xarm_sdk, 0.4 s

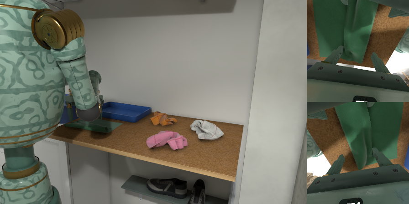R 377 -46 59, 0 1 -100, 100 0 0, 85. L 377 64 58, 0 -1 -100, -100 1 0, 85. Base. Camera -486 -799 440, 87 42 -25, 43 -90 1
right.set_servo_cartesian([376.7, -46.0, 58.5, -180.0, -0.4, 90.0])
right.set_gripper_position(660)
left.set_servo_cartesian([376.8, 64.2, 58.1, -179.8, -0.3, -90.3])
left.set_gripper_position(658)
base.move(0.0, 0.0, 0.0)

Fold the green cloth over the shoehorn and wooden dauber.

right.set_servo_cartesian([377.6, -46.1, 51.9, -179.8, -0.4, 90.0])
left.set_servo_cartesian([377.3, 63.9, 51.6, -180.0, -0.3, -90.3])
base.move(0.2, 0.2, 0.0)
